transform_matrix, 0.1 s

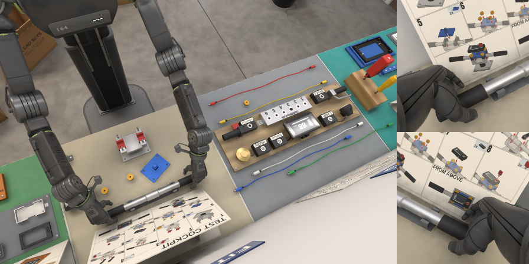R 687 -152 33, 0 37 -93, 100 -1 0, 32, tips 13 9 104, 12 69 105, 5 37 62, -8 34 55, -18 33 50. L 694 147 32, -1 -38 -92, -100 2 0, 32, tips 13 -9 104, 13 -70 105, 6 -36 62, -9 -34 56, -18 -33 50. Base. Camera 866 8 1015, -32 25 -92, 43 90 9
right matrix: 0.011 1.000 0.002 0.687 0.931 -0.011 0.365 -0.152 0.365 -0.002 -0.931 0.033; gripper: 0.032; thumb: 0.013 0.009 0.104; index: 0.012 0.069 0.105; middle: 0.005 0.037 0.062; ring: -0.008 0.034 0.055; little: -0.018 0.033 0.050
left matrix: -0.018 -1.000 -0.009 0.694 -0.924 0.020 -0.381 0.147 0.381 0.002 -0.924 0.032; gripper: 0.032; thumb: 0.013 -0.009 0.104; index: 0.013 -0.070 0.105; middle: 0.006 -0.036 0.062; ring: -0.009 -0.034 0.056; little: -0.018 -0.033 0.050
base: 0.000 0.000 0.000

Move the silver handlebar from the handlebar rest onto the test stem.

right matrix: 0.011 1.000 0.004 0.688 0.931 -0.011 0.364 -0.145 0.364 0.000 -0.931 0.025; middle: 0.005 0.037 0.063; ring: -0.008 0.034 0.054; little: -0.017 0.033 0.049
left matrix: -0.017 -1.000 -0.008 0.696 -0.925 0.019 -0.381 0.139 0.381 0.001 -0.925 0.024; thumb: 0.012 -0.009 0.104
